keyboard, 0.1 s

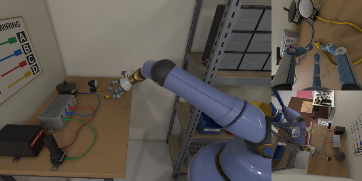R -141 510 745, -81 59 2, 59 81 -3, 27, tips 0 -21 147, 19 11 146, -18 10 147. Base. Camera 552, 1 55 83, 100 -2 0

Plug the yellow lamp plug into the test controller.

> a7 f5 s1 e1
